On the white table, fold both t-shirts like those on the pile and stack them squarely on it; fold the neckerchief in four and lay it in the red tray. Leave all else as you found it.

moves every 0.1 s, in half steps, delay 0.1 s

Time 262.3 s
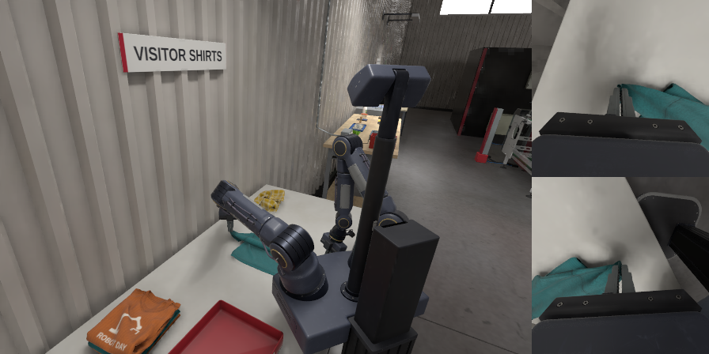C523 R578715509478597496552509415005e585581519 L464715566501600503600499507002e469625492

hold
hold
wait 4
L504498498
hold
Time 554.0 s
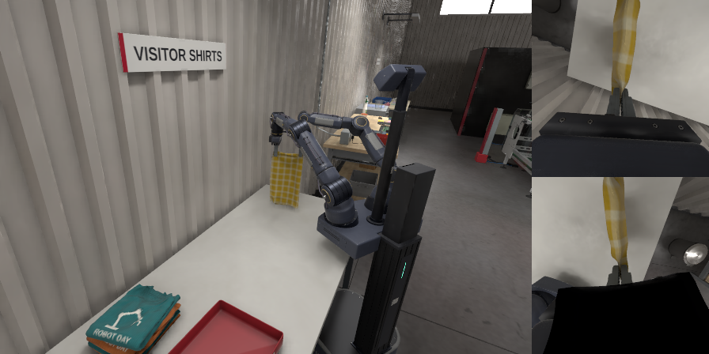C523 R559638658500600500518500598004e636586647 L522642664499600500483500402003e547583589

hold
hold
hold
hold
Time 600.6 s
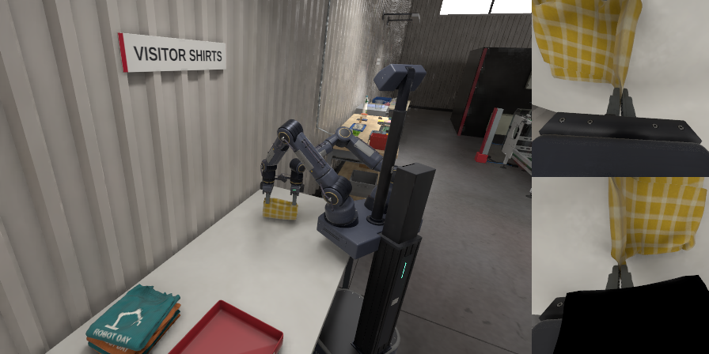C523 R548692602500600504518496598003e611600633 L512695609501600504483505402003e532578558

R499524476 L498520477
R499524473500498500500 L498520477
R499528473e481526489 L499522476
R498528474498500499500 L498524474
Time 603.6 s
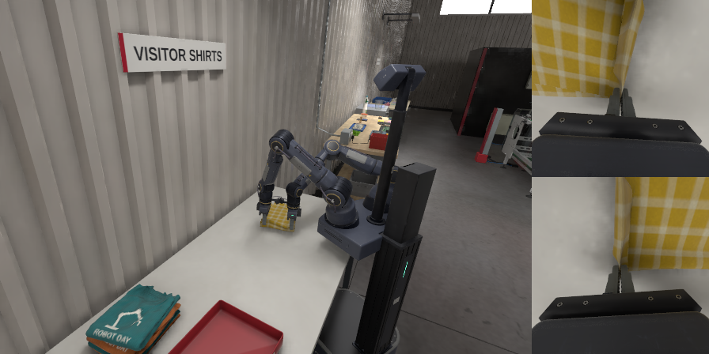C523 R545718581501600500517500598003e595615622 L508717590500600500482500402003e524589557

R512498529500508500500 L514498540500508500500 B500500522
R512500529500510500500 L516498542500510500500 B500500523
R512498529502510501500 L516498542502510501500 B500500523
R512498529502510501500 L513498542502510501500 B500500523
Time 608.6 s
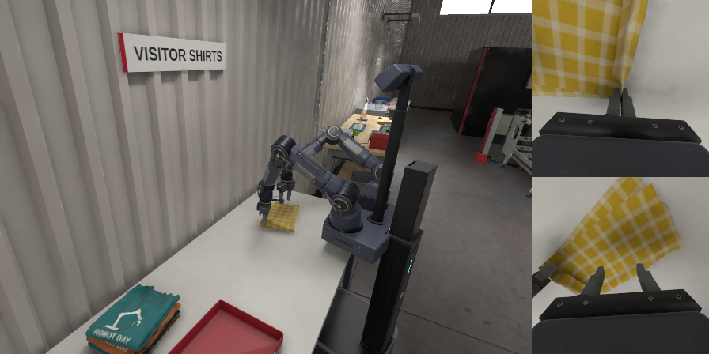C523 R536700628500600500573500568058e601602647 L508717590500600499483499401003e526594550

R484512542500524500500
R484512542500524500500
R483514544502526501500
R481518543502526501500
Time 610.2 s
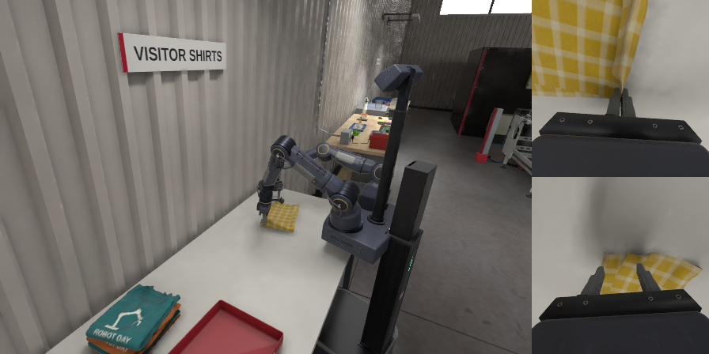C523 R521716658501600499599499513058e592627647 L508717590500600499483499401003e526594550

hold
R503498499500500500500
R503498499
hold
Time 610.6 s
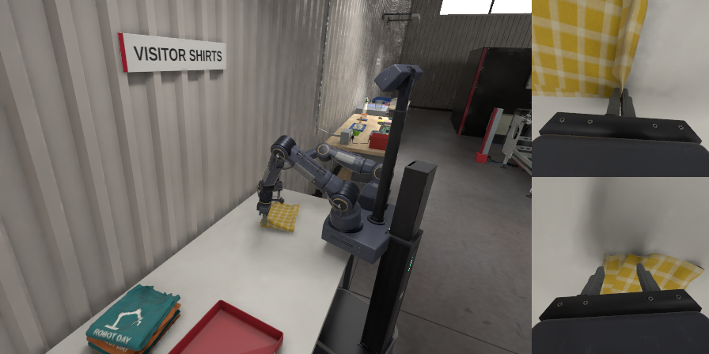C523 R521716658501600500599499512058e592627647 L508717590500600499483499401003e526594550

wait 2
R503502499
R503508499
R503514499
R501516498
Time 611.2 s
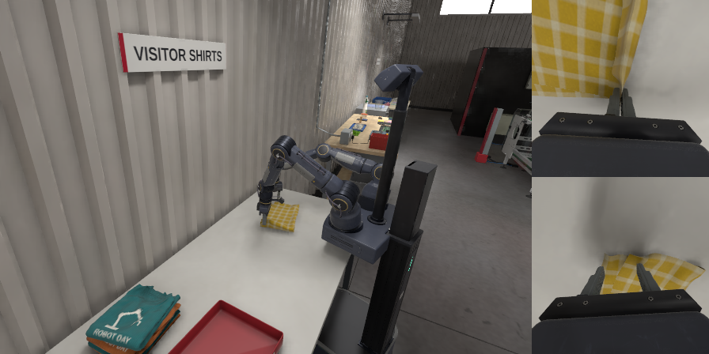C523 R521717658501600500599499512058e592628646 L508717590500600499483499401003e526594550

R501518498
R501516498
R503514499
R503510499
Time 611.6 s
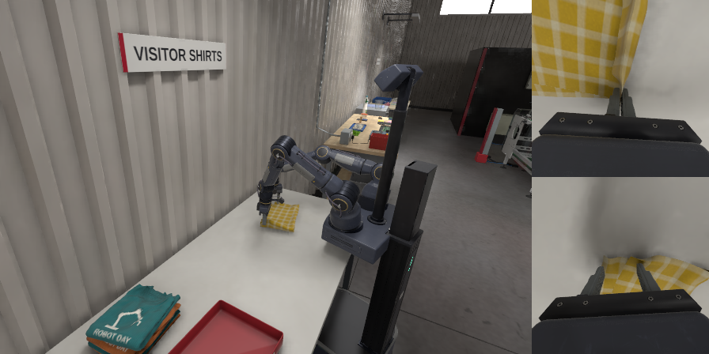C523 R520721657501600500599499512058e591631646 L508717590500600499483499401003e526594550

R503506499
hold
hold
hold
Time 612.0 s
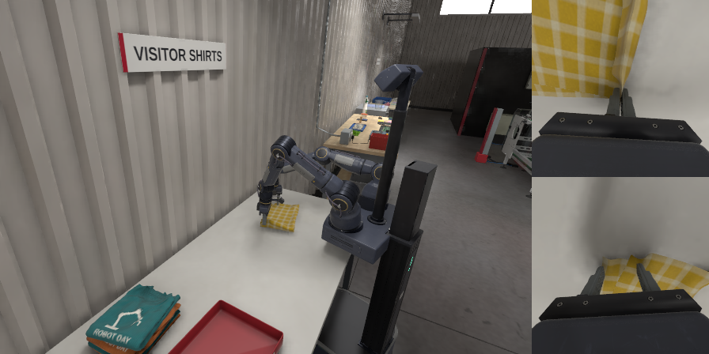C523 R520722657501600500599499512058e591632646 L508717590500600499483499401003e526594550

hold
R503500499
R503502499
R503504499
R503504499
R503504499
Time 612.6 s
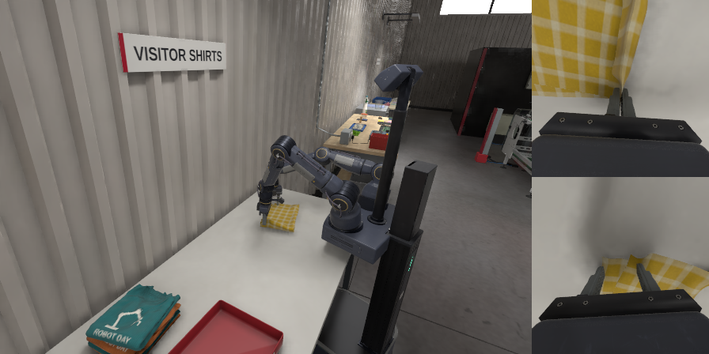C523 R520723657501600500599499512058e591632645 L508717590500600499483499401003e526594550

hold
hold
hold
R504502498
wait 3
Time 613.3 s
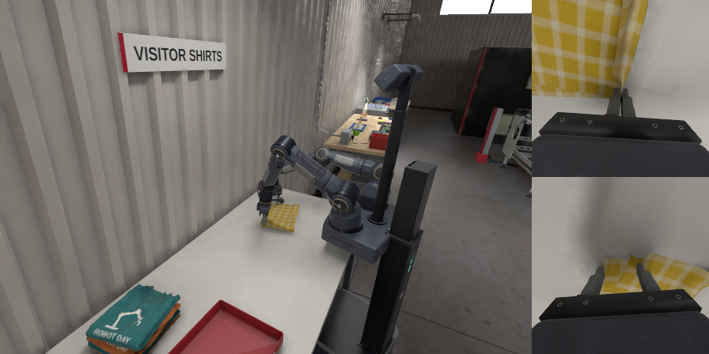C523 R520723657501600500599499512058e591632645 L508717590500600499483499401003e526594550

R503504499
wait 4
R504502498500500500500
hold
hold
R503504499
hold
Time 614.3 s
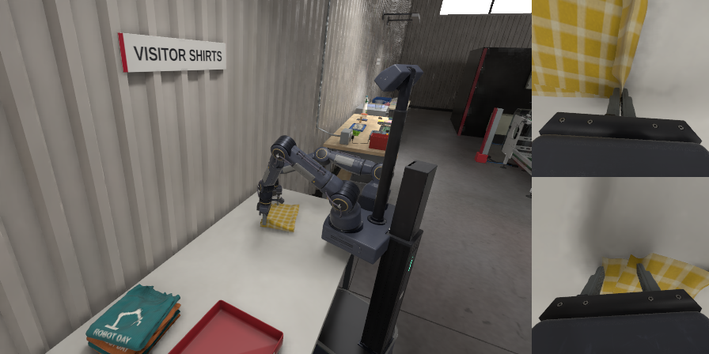C523 R520723657501600500599499512058e591633645 L508717590500600499483499401003e526594550

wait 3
R503502499500500500495
R501502498
R498504499500500500490
R497504498
R497504498500500500494
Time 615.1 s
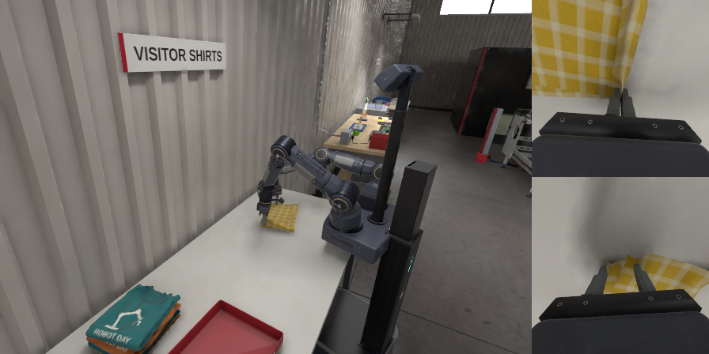C523 R520723657501600500599499512048e590634644 L508717590500600499483499401003e526594550

R498504496
R498504496500500500495
R497504498
hold
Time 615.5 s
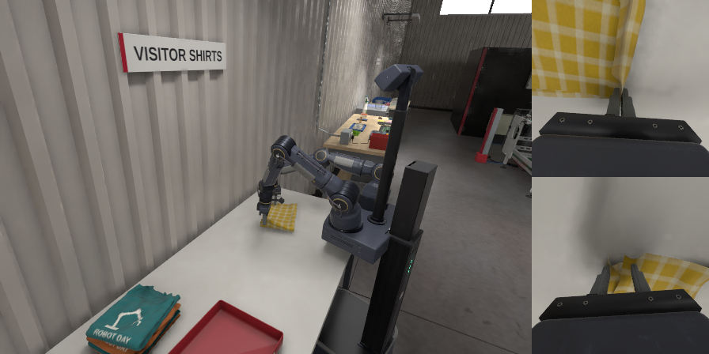C523 R518723657502600501599498512038e589636643 L508717590500600499483499401003e526594550

hold
R502502497
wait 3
R506502499500500500506
R508502498
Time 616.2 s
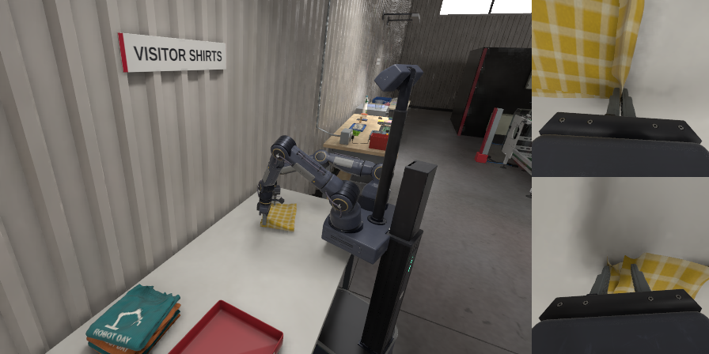C523 R518723657502600501599498512038e589636643 L508717590500600499483499401003e526594550

R508502498500500500510
R510502499
R510502499499500502516
R510504499
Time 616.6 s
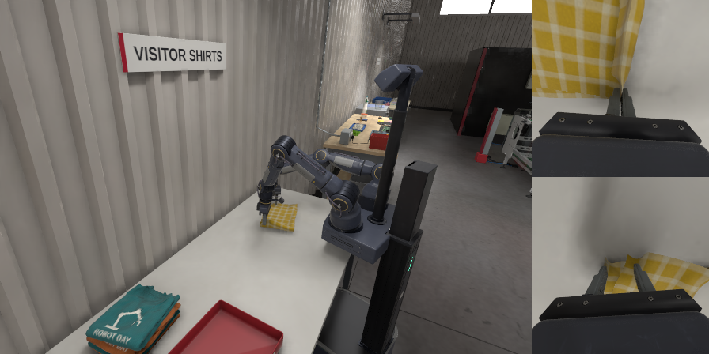C523 R519723657501600501599499512053e590634644 L508717590500600499483499401003e526594550

R510502499500500500505
R512502501
hold
R509504501
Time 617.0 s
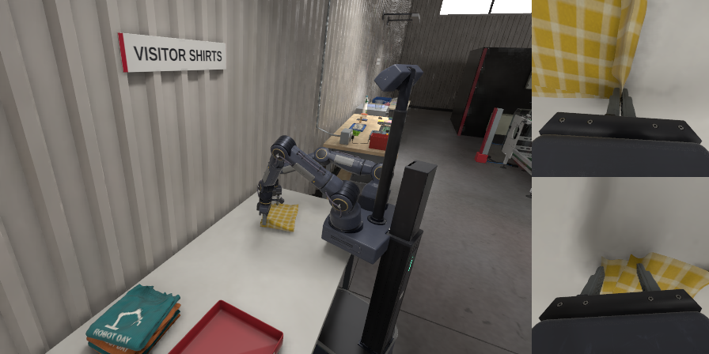C523 R520723657501600501599499512058e590632645 L508717590500600499483499401003e526594550

hold
R506502499
hold
R504502501
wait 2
R503498499
R504496501
R504492501498500499500
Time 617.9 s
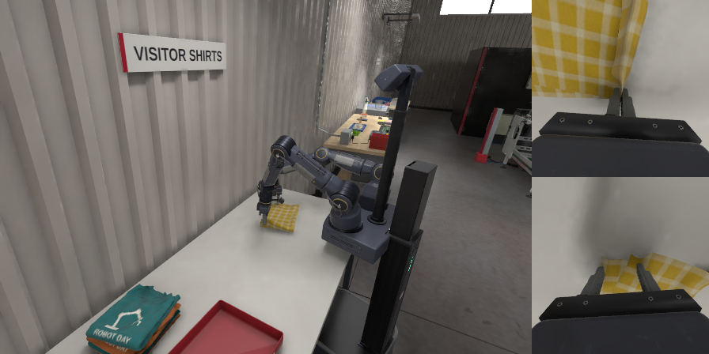C523 R520723657501600501599499512058e591632645 L508717590500600499483499401003e526594550

R504488501498500499493
R501488498
R501492496500500500483
R500496493
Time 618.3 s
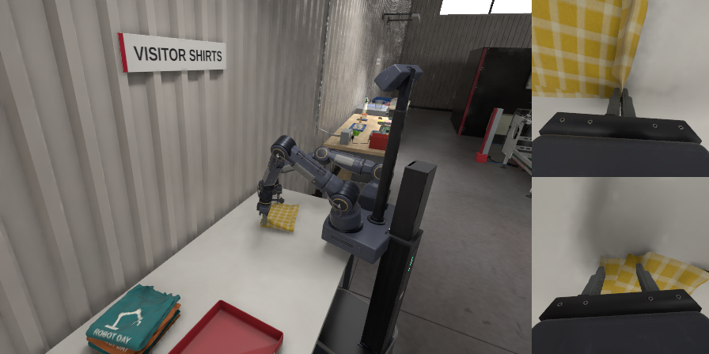C523 R520721657502600500599498512045e591631645 L508717590500600499483499401003e526594550

R499496490500500500492
R496496488
R494496487500500500496
R496498488
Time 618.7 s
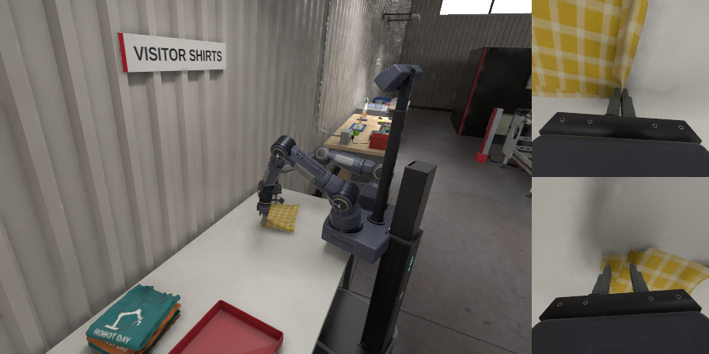C523 R519721655502600500599498512029e590632643 L508717590500600499483499401003e526594550

R498498492
hold
hold
hold
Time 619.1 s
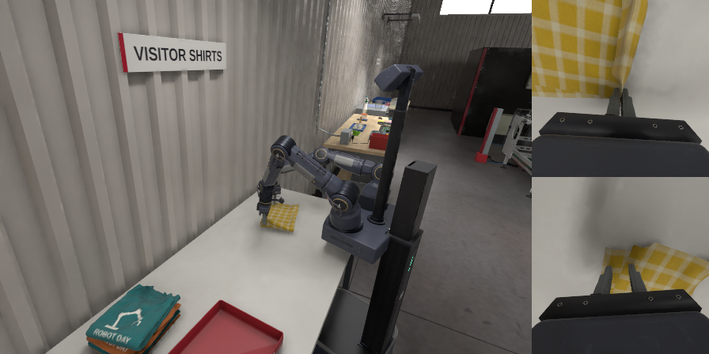C523 R518721654502600500599498512029e589632642 L508717590500600499483499401003e526594550

R500502500501500498500
R497506498
R499510497
R503506499
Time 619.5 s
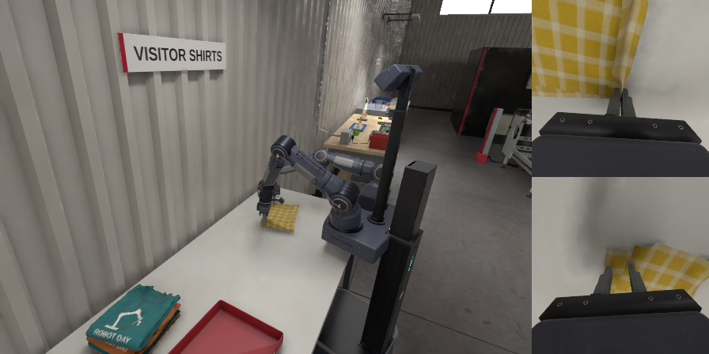C523 R518722653503600500599497512029e588635641 L508717590500600499483499401003e526594550

R503504499
hold
hold
hold
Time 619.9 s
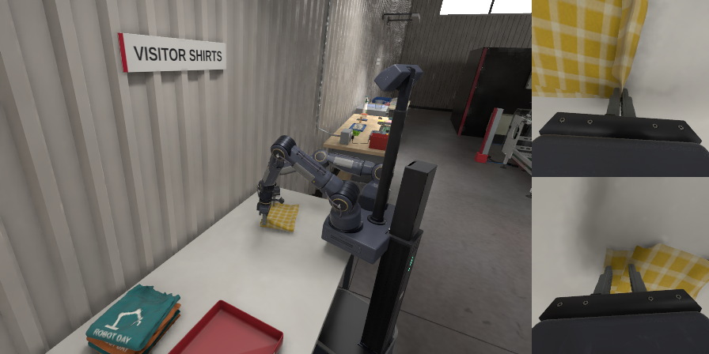C523 R518723653503600500599497512029e588635641 L508717590500600499483499401003e526594550

hold
R504500501
R504502501
R503502499
R503502499
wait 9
R503502499500500500496
hold
R501502498501500498490
R498502499499500497490
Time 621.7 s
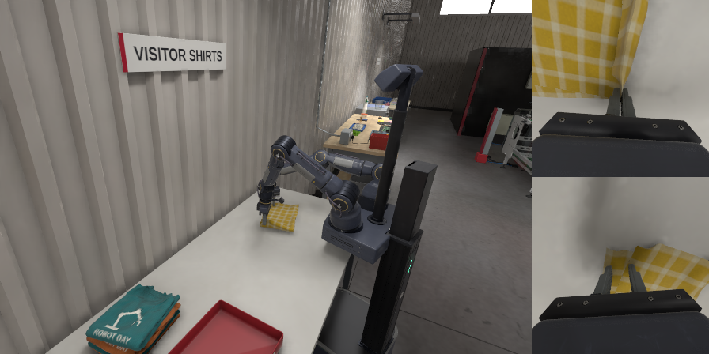C523 R517723654503600500599497512029e588636640 L508717590500600499483499401003e526594550

R497502498499500497490
R499502497501500498497
R499504497500500500493
R499502497
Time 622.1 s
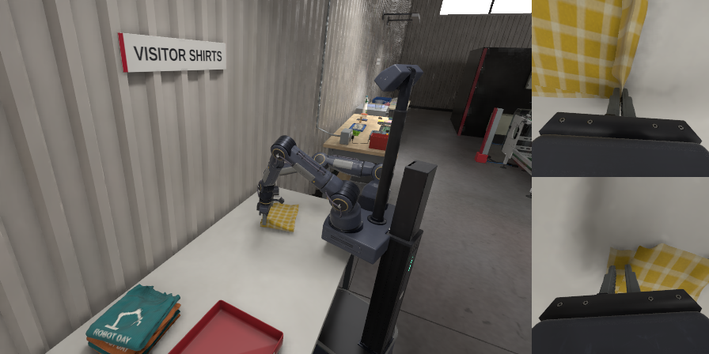C523 R516723653504600501599496512012e587639638 L508717590500600499483499401003e526594550

R501502498501500498500
hold
R504504498
hold
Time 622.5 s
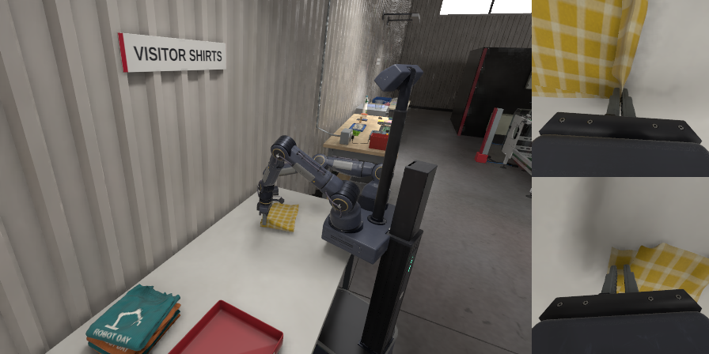C523 R515723653504600501599496512012e586640637 L508717590500600499483499401003e526594550

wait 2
R503498499
R504496498
R504492498499500502500
R506490499499500502510
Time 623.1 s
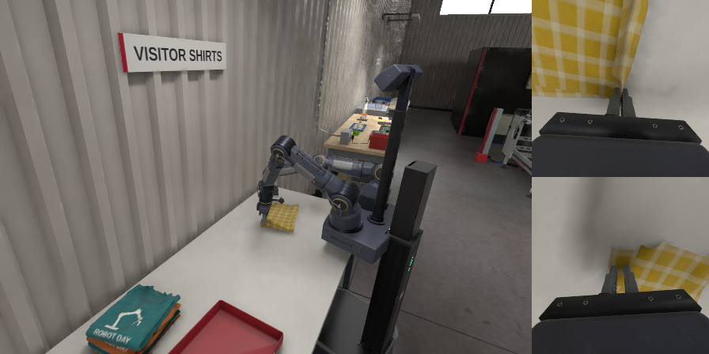C523 R515723653504600501599496512012e586639637 L508717590500600499483499401003e526594550

R509492501498500503500
R513496502
R515496503
R513498499501500503500
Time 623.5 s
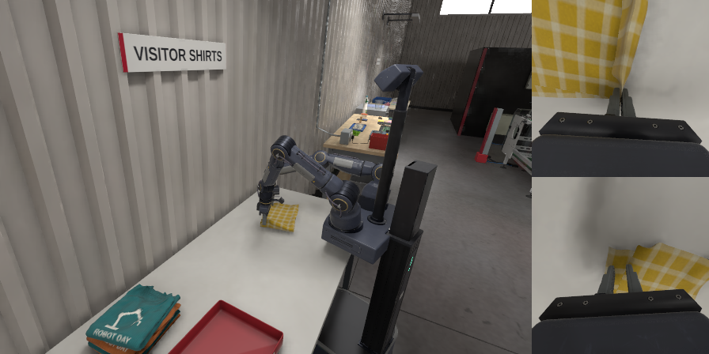C523 R517722653503600500599497512022e588635641 L508717590500600499483499401003e526594550

R510498499
hold
hold
hold
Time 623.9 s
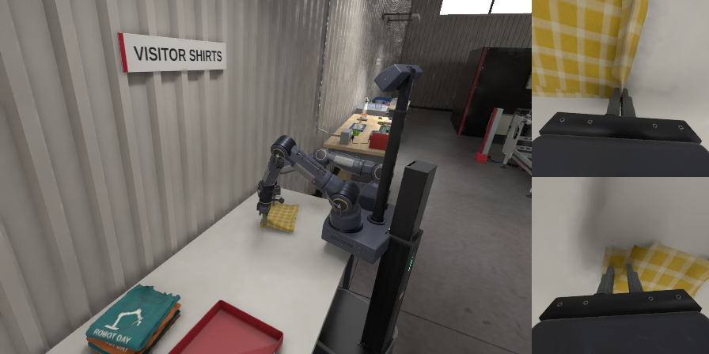C523 R518722653502600500599498512022e589633642 L508717590500600499483499401003e526594550

R503502499500500500509
R503506499
hold
hold
hold
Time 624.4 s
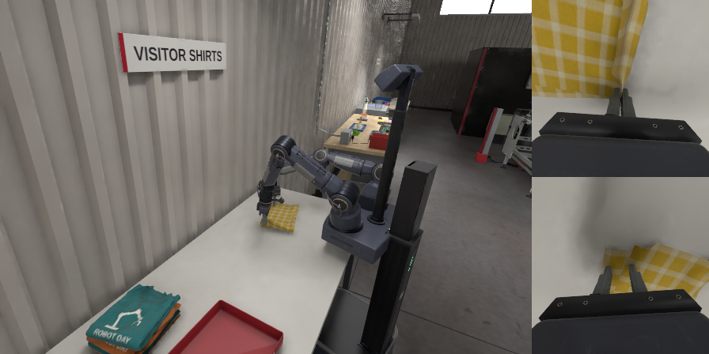C523 R518723653502600500599498512031e589634642 L508717590500600499483499401003e526594550

R503498499
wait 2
R503500499
R503502499
R503502499
R503504499
hold
